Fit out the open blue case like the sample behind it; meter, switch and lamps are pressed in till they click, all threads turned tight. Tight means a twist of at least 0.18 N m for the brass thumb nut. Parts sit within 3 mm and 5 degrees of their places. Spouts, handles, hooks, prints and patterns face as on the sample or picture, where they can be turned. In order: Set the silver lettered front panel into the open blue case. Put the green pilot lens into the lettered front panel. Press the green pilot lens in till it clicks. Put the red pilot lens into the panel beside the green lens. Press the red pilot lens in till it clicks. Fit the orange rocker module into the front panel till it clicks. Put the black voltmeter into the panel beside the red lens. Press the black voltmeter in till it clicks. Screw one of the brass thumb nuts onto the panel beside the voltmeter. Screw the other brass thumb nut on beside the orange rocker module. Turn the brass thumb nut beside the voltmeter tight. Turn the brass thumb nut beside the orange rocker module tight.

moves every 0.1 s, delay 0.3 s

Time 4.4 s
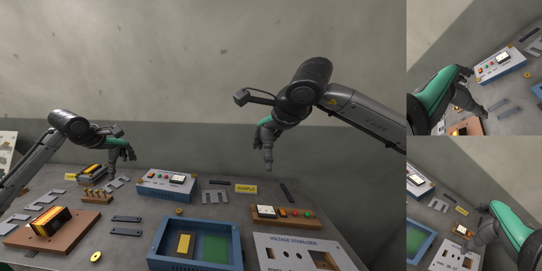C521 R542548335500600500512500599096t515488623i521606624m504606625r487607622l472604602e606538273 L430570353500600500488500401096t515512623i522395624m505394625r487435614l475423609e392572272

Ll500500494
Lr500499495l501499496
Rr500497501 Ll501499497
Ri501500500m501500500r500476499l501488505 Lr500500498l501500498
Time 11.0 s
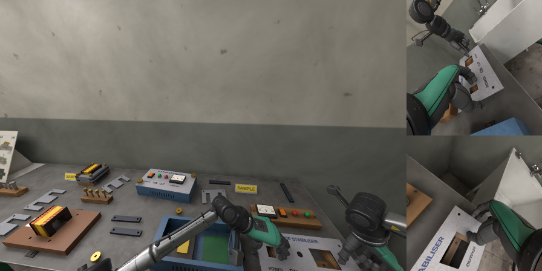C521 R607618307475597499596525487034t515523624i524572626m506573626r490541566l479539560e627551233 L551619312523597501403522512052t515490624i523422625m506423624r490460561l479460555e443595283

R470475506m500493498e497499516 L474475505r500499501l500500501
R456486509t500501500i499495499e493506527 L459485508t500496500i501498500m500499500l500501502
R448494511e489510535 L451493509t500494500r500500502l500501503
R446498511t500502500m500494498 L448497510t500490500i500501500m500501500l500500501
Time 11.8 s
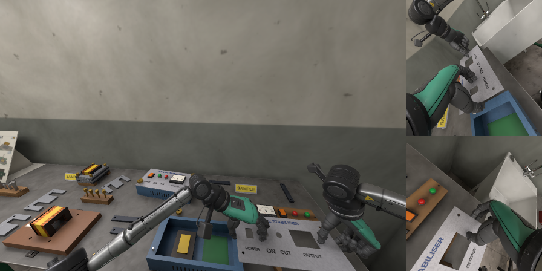C521 R585605312475597499596525488033t515522624i523570625m506571625r490541566l479539560e622553249 L529606316523597501403522511059t515493624i524419626m507420625r490459562l478460556e425591282

R444499510m500492498e472481543 L449499509t500490500i500500499m500498501r500499497l500500498
R444499511e469477541 L449498509t500493500i500499500m500497501r500499498l500500498
R445499511t500502500i499494499e465475539 L449499509t500494500i500498500m500496501r500499500l501500500
R446499510m500492498e461473536 L450498509t500494500i500497501r500500502l501500501
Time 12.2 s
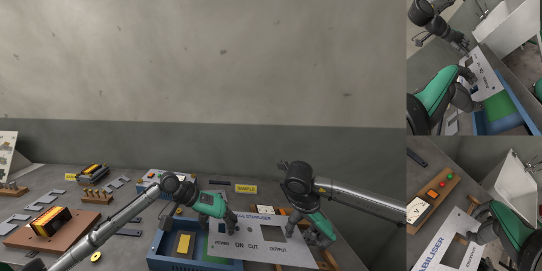C521 R564605316475597499596525488034t515523625i524571625m506572625r490541566l479539560e613548265 L508606321523597501403523511053t515491624i523422625m506424624r490459558l478459553e410589276

R447499510m500492498e458478533 L451499508t500494500m500498500r500500503l501501503
R453501509i499494499e462489526 L457500507i500498500r500501503
R462503507t501504499 L466503506500501500500t500489500i500501500m500501500
R475506504 L478505504t500484499i500504499m500503499r500500499
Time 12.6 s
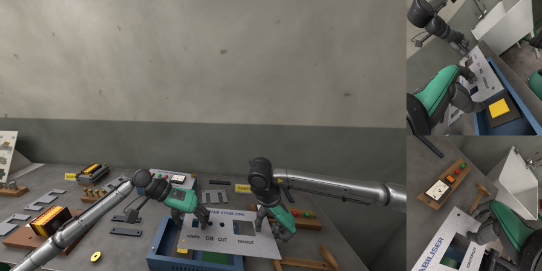C521 R541605320475597499596525488033t515522625i524571625m507571625r490541566l479539560e598538280 L485606325523597501403523511059t515494624i523419626m507420625r490458559l479459553e399584270

R486509501 L489508501t501477498i500507499m500506498r500499498l500499498
R494508500 L497506499m500506499r500499497
Rm499492497 L501503499t501483499i500503500m500502500
Lt500489499i500501500m500498501r500499498l500499498
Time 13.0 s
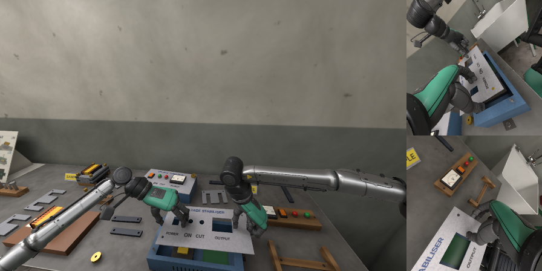C521 R531607323475597499596525488033t515523624i524570626m507571626r490541566l479539560e590539285 L475608327523597500403523512057t515493624i523420625m507422625r490459560l479460555e395582266

Lt500492500i500499501m500496501r500499498
Ri499493498 Lt500494500i500498500m500495501r500500499l500500499
Rm499491496 Lt500495500i500497500r500501501l500501501
Lt500495500i500497500r500501503l501501502
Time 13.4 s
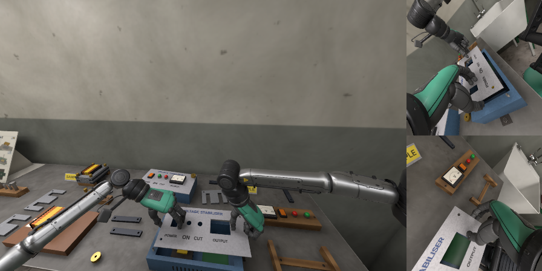C521 R530609322475597499596525488033t515523624i524571626m507571626r490541566l479539560e589540285 L474610327523597500403523512053t515491624i523423625m507424624r490457557l478458552e394582266

Rm499491497 Lt500495500i500497500m500498500r500501503l501501503
Lr500501503l501501503
Rt501504500 Lt500490500i500501500m500501500
R497500498501500500500t502505500 L500499498502500500500t500484499i500504500m500504499r499500500l500500499
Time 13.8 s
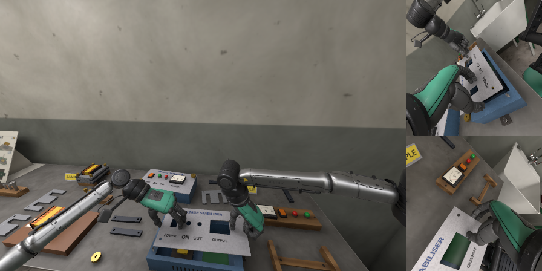C521 R530609322474597499596525488032t515522624i523570625m506570625r490541566l479539560e589540285 L474610327523597500403523512059t515494624i523420625m507420625r490458559l479459553e395582266

R495502495502501500500i500495499m500493498 L498499496503501501500t501478499i500507500m500506499r499499498
R492503492503501500500 L496500493503501501500t501478498m500505499l500499498
R491504491504501500500 L495501492504501501500t500483499i500504500m500502500r500499497l500499498
R490504491504501500500 L495501492504501500500t500488499i500501500m500498500l500499498
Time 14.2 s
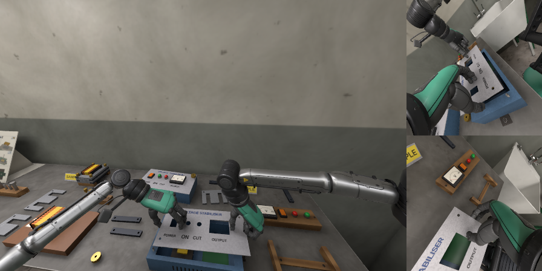C521 R529609322474597500596526488032t515523625i523570625m506570625r490541566l479539560e589540285 L474610327523597502403522512056t515493624i523420625m507423624r490459560l479460554e394582265

R490504491503501500500 L496502492504501501500t500491500i500499500m500496501r500499498
R492506493503500500500m500491496 L497504494503501501500t500493500m500496501
R493507495502500500500i499493499 L498505495503501501500t500494500i500498500m500497501r500500501l501500501
R494506497 L499504497t500494500i500497500m500498500r500501502l501501502
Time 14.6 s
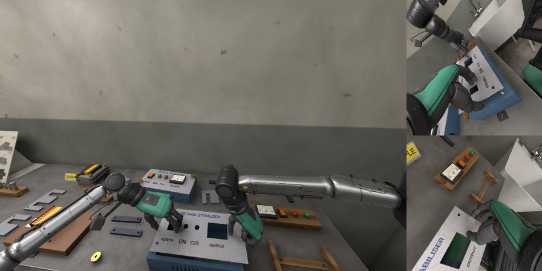C521 R527611319474596505596527488032t515524625i524571625m506571626r490541566l479539560e589541285 L471611325522597506403521514053t515491624i524422625m507424624r490458557l478459552e390581261

R495503499t502504499 L499502498t500494500m500498500r500501503l501501503
R495501500 L498500499500500500500t500492500i500499500m500499500r500501503
R495500500 L498499500t500487499i500502500m500502499
Lt500481499i500505500m500505499r500500499l500500499
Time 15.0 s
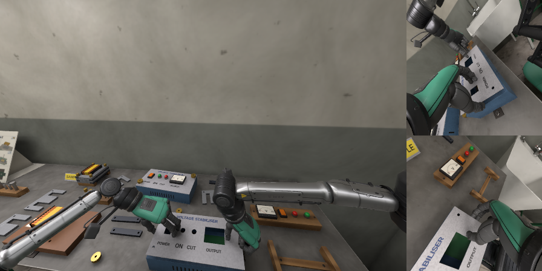C521 R525613317473596508595528489032t515523625i524570626m506570625r490541566l479539560e589542286 L469613323522597509403520516059t516494624i523420625m507420625r490458559l479459554e389580259

Lt500479498i500506500m499506499r500499497l500499498
Lt500483499i500505500m500503500
Lt500487499i500503500m500499500r500499497l500499498
Ri499493498 Lt500491500i500501500m500497501
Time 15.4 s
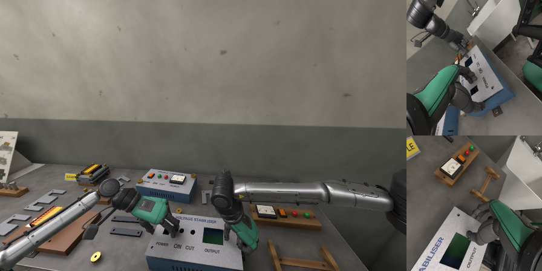C521 R524613317473596508595527488032t515524624i524571626m506571625r490541566l479539560e588542286 L468613324522597508403520515055t516492624i524420625m506424624r490459559l478459554e389580258

R497499500501500500500 L502498498t500494500i499500500m500496501r500500499
R498499500t501503500m500491498 L503498498502500501500t500495500i500499500m500496501r500500502l501501501
R499498499502500500500 L504497498503500501500r500501503l501501502
R501498498503500500500i500493499 L505496498504500500500t500494500r500501504l501501503
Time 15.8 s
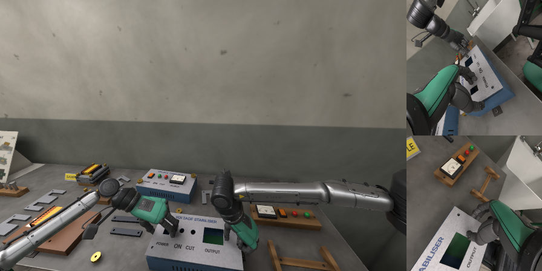C521 R524613317473596508595527489032t515524624i524571625m506571625r490541566l479539560e588542286 L468613323522597508403521515056t516492625i523420625m506422625r490458557l478459552e389580258

R501499498503500499500t501503500 L505497498503500500500t500490500i500501500m500501500
R501501499503500499500 L504499498502501500500t500485499i500503500m500503499r500499500l500500501
R499502500m499492497 L502501498502501500500t500480499i500505500m500506499r500499498l500499498
R497502501m499493497 L500501499501500500500
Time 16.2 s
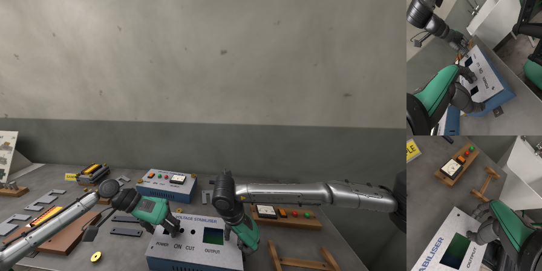C521 R525613317473596511595528489031t516523625i524570625m507570625r490541566l479539560e589542285 L470613323522597512403520516060t516495624i524420625m506420625r490459561l479460554e388579257

R495502500t500504499 L499500499t500483499i500504500m500502500r500499497
R494502500i499494498 Lt500487499i500502500m500498500l500499498
Rm499493498 L500499500t500490500i500501500m500496501r499499498
Ri499494498 Lt500492500
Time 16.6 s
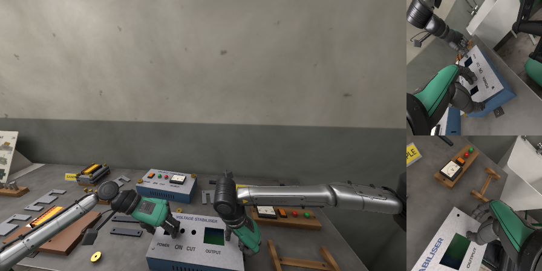C521 R525613317474596513596528490031t515523625i524569625m506570625r490541566l479539560e589542285 L469614323522597513403520516055t516492625i524420625m506425624r490458558l478459553e388579257

Ri499494499 Lt499493500i500499500m500497501r500501501l501501501
Lt499494500m500498500r500501503l501502503
Rm500493499 L501498499t499495500m500498500r500502504
Rt501500500i499497499m500496499 Lr500500502
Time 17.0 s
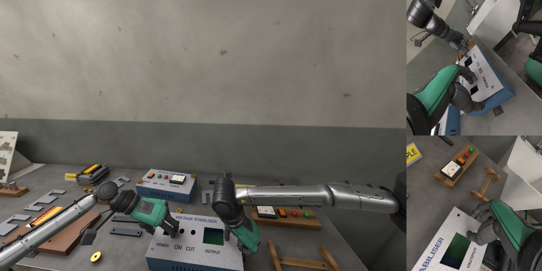C521 R524613317474596513596528490031t515523624i524570625m506570625r490541566l479539560e589542286 L469614323522597513403520516057t516493625i524420625m506422625r490457557l478458551e387579257

R498502500t501499500i499498499m500497499 L498498500t499496500i500498500m500498500r500500502l500500502
R500503500i499499499m500498499 L495498500t500498500i500496500m500495500r500501504l500500503
R502503499t501498500m500499500 L493498501t500501500i500494500m500493500r500501505l500500503
R503503499i500499500 L494499501r500501504l500500503
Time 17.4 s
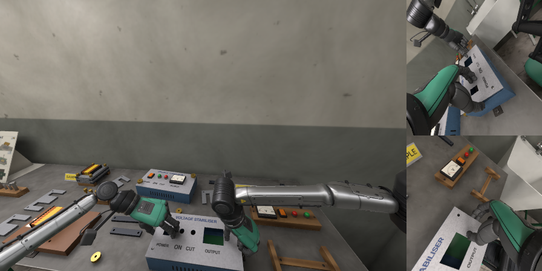C521 R524613317474596513596528490031t515523624i523570625m506570625r490541566l479539560e589542286 L469614323522597513403519516059t515493625i524419625m506420625r490459560l479460554e387579256

R504503499t500498500i500501500m500502501 L495499501
R504502499i501503501m500504502 L496499500r500500501
R504502499m500507503 L497499500r500500501
R504500499i501503500m500509503 L498498500l501501501
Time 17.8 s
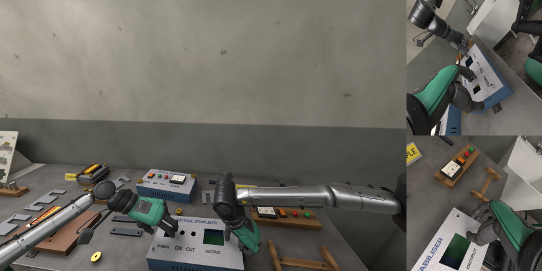C521 R525614317474596513596528490032t516521624i523569625m506567623r490541566l479539560e590542285 L467613323522597514403520516065t515493625i524413625m506413625r490460565l478460558e387578256

R503496499500497500500m500511503
R502488500500494499500i500501500m500505501 L499496500
R503478501501489498500m501500500 L499491500500499500500
R507472502501485497500 L498483500499497500500
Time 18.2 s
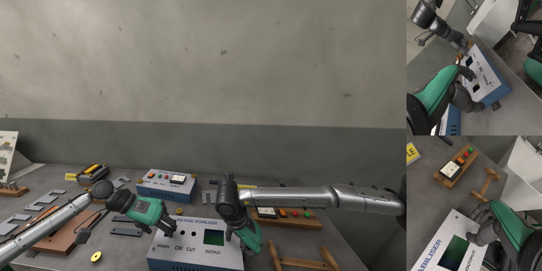C521 R527614317474596513596528491038t516520624i524573625m506574626r490541566l479539560e591542284 L465613323522597514403519516066t515494625i524413625m506413625r490460566l479461559e386578255

R517477506501482496500t499500500m500498499 L497474500497495499500
R528487510501481496500 L495467501496493499500
R535497513502481496500 L488466503496491498500
R538501515502481496500 L479472505495490499500e487478494
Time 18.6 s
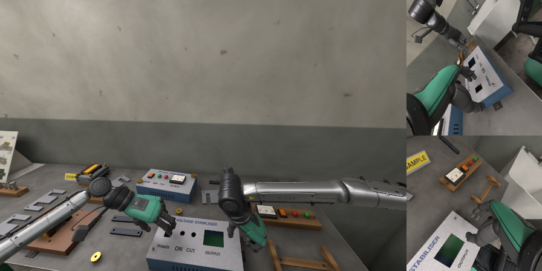C521 R529605317475596509597525507039t516520624i524573625m507574626r490541566l479539560e595536282 L465608323521597513403520514066t515494625i524413625m506413625r490460566l479461559e385575256

R539503516502481496500 L470482507495490498500
R539502516501481496500 L464491509496491498500
R539502515501481496500e523495475 L462497510496492499500
R539502515502481495500 L462500510496492499500
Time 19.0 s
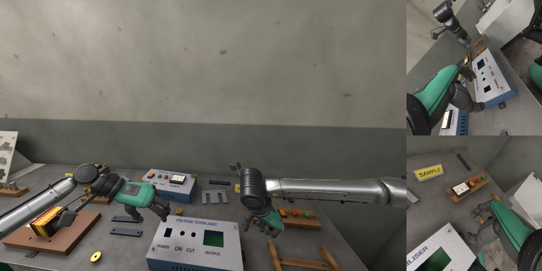C521 R545604324478598505591519536038t515520624i524573625m506573625r490541566l479539560e605534273 L457595325522597509403522498066t515494625i524413625m506413625r490460566l479461559e380567253

R540502516502481496500 L463500510496492499500
R540503515502481496500 L464501509496492499500
R539502515502480496500 L470500508497494500500
R539503515502480495500 L478500506498496500500
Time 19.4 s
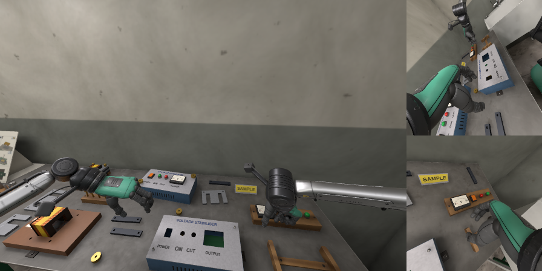C521 R561606330483599501579513559038t515520624i524573625m506573625r490541566l479539560e614534263 L442595330523597507404524486066t515494625i524413625m506413625r490460566l479461559e378564249

R539503515502481495500 L489500503499498500500
R539503515502481496500 L496500501
R539502515502481496500
R540502515502481496500
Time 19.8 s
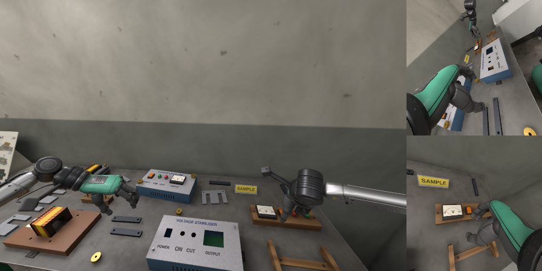C521 R577607336489599499561507579038t515520624i524573625m506573625r490541566l479539560e621535253 L432595332524597505405524478066t515494625i524413625m506413625r490460566l479461559e378564248

R539502515502481496500
R538503514501481496500
R533506512501482496500
R525509510502484496500
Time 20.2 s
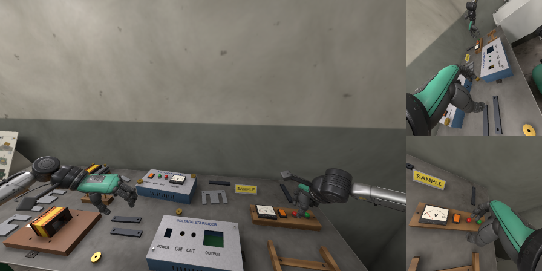C521 R591608342494600499541503591038t515520624i524573625m506573625r490541566l479539560e624537246 L432595332524597505405524478066t515494625i524413625m506413625r490460566l479461559e378564248

R515511506502487497500
R506511502501491498500
R501507500
hold
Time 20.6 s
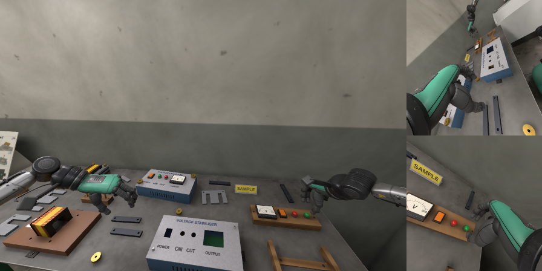C521 R603611347499600500518500598038t515520624i524573625m506573625r490541566l479539560e625539244 L432595332523597505405524479066t515494625i524413625m506413625r490460566l479461559e378564248

R500500500
hold
hold
R498506499t500501500
R497512497500499500500t501510498i500495499m500496499r500500499l500500499
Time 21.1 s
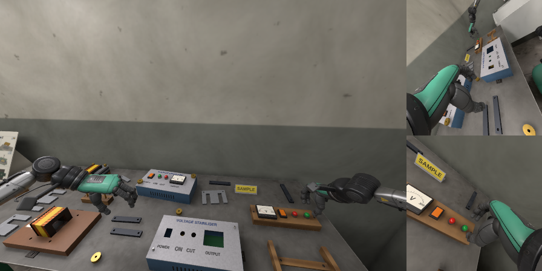C521 R604614347500600500513500599038t515520624i524573625m506573625r490541566l479539560e625539245 L432595332523597505405524479066t515494625i524413625m506413625r490460566l479461559e378564248

R497516497t500502500i500498500m500499500r500499500l500499500
R498516498t501508499i500496499m500496499r500500499l500500499
R499515500t501517496i499491498m500491498r500500497l500500498e498500506
R499513500t500502500i500499500m500499500r499500500l501500500
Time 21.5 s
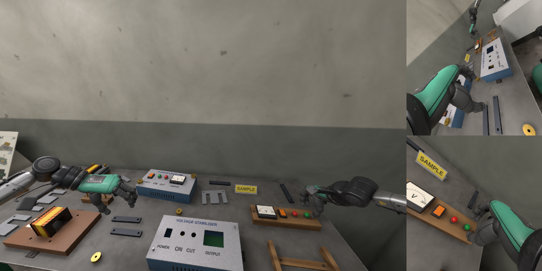C521 R603617346500600500512500599030t515525623i524570625m506571624r490540566l479539559e625540245 L432595332523597505405524479066t515494625i524413625m506413625r490460566l479461559e378564248

R500507500t499493501i500503501m500503501r500500501l500500501
Rt499487503
hold
Rt500498501
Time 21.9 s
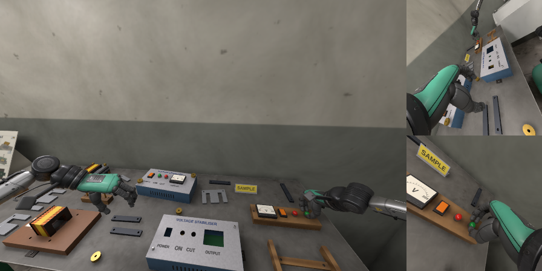C521 R602622346500600500512500599027t515527623i523569625m506570624r490540565l479539559e624540247 L432595332523597505405524479066t515494625i524413625m506413625r490460566l479461559e378563248

hold
Rt500507500i500496500m500496500
hold
Ri500496500
Rt500505500i500496500m500496500
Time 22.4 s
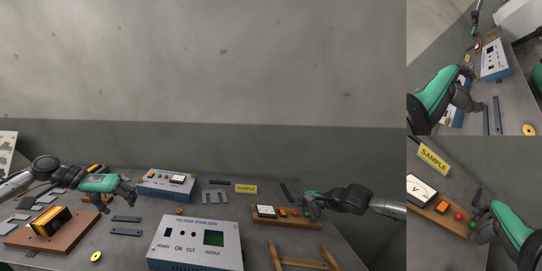C521 R602622346500600500512500599031t515524625i523570625m506571625r490540566l478539560e624540247 L432595332523597505405524479066t515494625i524413625m506413625r490460566l479461559e378563248

Rt500504500i500496500m500496500
Rt500504500i500496500
Rt500505500i500496500m500496500
Rt500500499i500496500m500501500
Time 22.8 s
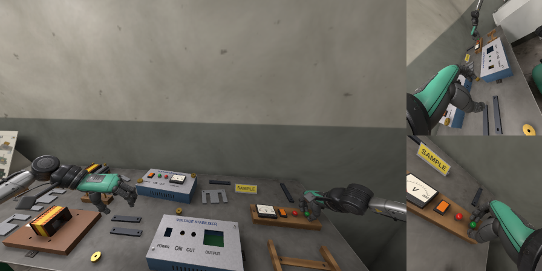C521 R602622346500600500512500599020t515530625i523565625m506566625r490540566l478539560e624540247 L432595332523597505405524479066t515494625i524413625m506413625r490460566l479461559e377563248

Rt500499500i500495500
Rt500505499i500499500m500498500
Rt501512497i500498499m500495499r500500498l501500498
Rt501513497r500500497
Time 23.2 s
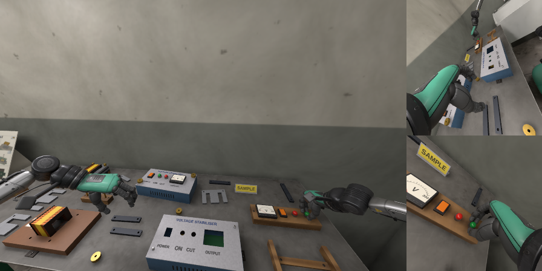C521 R602622346500600500512500599016t515532625i524562626m506564625r490540566l478539560e624540247 L432595332523597505405524479066t515494625i524413625m506413625r490460566l479461559e378563248

R500496500t501509498i499497499l501500497
R500488500t501509497i499495498m500495498r500500497
R500478500t501510497m500494498r500500497l501500497
R500468500t501511496
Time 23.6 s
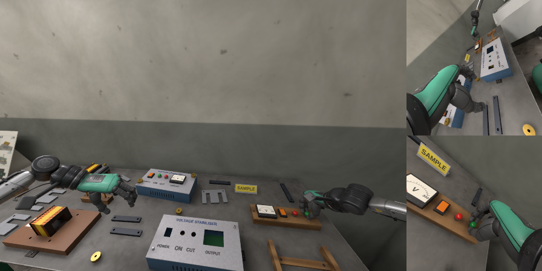C521 R602622346500600500512500599013t515534624i524562625m506564625r490540564l479539558e624540247 L432595332523597505405524479066t515494625i524413625m506413625r490460566l479461559e378563248

R496460500t501512497i499495499r500500497l500500498
R488454498t501512496m500494497l500500498
R474461496i499494498r500500497l500500498
R458476493t502513496i499493498m499493497r499501498l500501498
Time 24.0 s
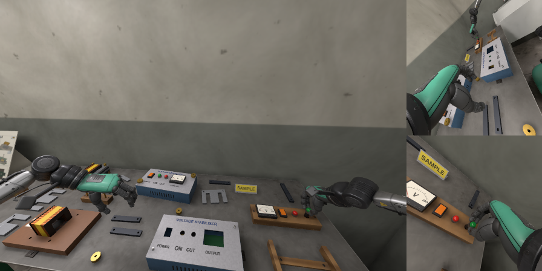C521 R602612346500600500512500599013t515534624i524561625m506564625r491540561l480539555e625538243 L432595332523597505405524479066t515494625i524413625m506413625r490460566l479461559e377563248

R447491492t502514495m499492497e495492514
R443498491t502516495r499501499l500501499e492491518
R442500491i498493498r500501499l500501499
R442500491
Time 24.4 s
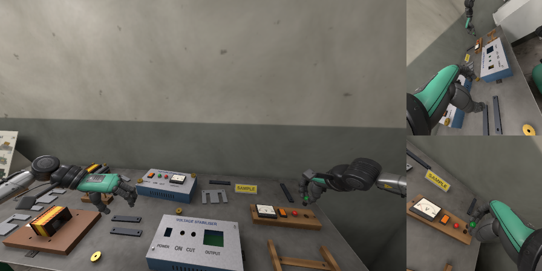C521 R590599344500600500512500599012t515535624i524561625m506563625r490540558l479540553e624535244 L432595332523597505405524479066t515494625i524413625m506413625r490460566l479461559e377563248

R443500490t501515495r500501499l500501499
R443499491
R443500491e478492533
R442500491i499492497r500502499
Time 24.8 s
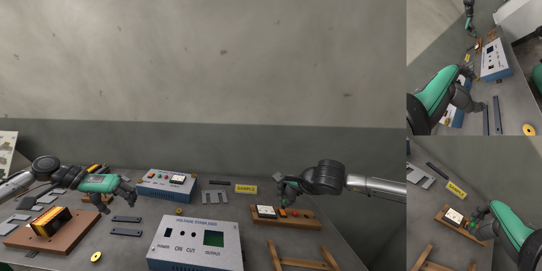C521 R567599340501600500512500599012t515535624i523561625m506563625r490541557l478541552e620532254 L432595332523597505405524479066t515494625i524413625m506413625r490460566l479461559e378563248

R443500491
R443500490
R443499490
R443500490
